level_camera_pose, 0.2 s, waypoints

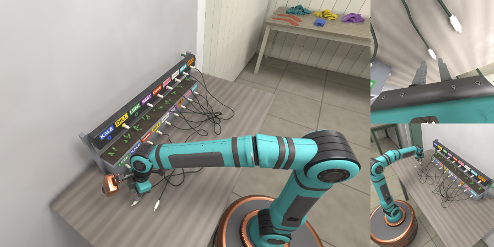R -222 773 332, -30 93 -20, 55 0 -84, 28. Camera 833, -1 72 69, 100 2 0
R445693333470593480555500416028

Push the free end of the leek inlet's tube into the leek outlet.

R445694333470593480555500416028
